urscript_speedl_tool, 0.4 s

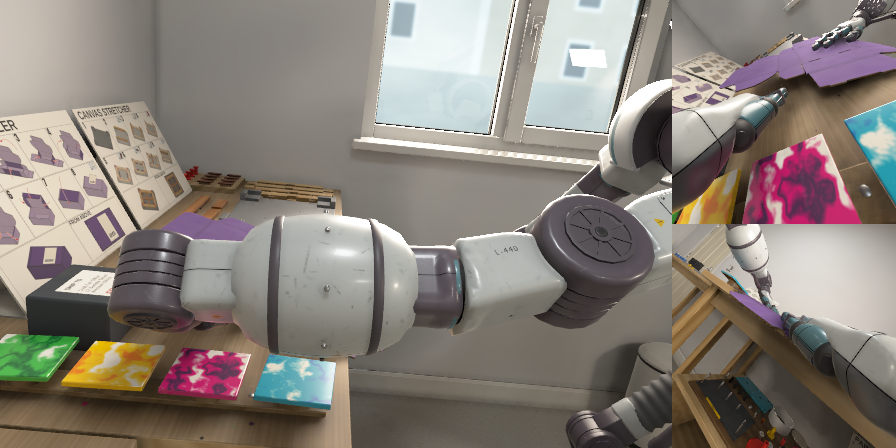R 74 471 902, -67 67 -32, -52 -74 -43, 33, tips 72 128 91, 38 176 120, 7 187 128. L -155 410 607, -2 99 16, 12 16 -98, 34, tips 73 -128 92, 37 -174 124, 6 -190 126. Base. Camera 1227, 3 28 96, 99 -10 0

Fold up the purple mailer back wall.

speedl(in_tool([0.007, -0.002, -0.008, 0.09, 0.06, 0.03]), a=5) # right
rq_move(186) # right
set_thumb([0.000, 0.000, 0.000]) # right
set_index([-0.001, 0.003, -0.003]) # right
set_middle([0.000, 0.004, -0.006]) # right
speedl(in_tool([0.014, -0.112, 0.020, 0.01, 0.01, 0.06]), a=5) # left
rq_move(184) # left
set_thumb([0.000, 0.000, 0.000]) # left
set_index([0.002, 0.001, 0.000]) # left
set_middle([0.000, 0.000, 0.000]) # left
set_base([0.000, 0.000, 0.000])
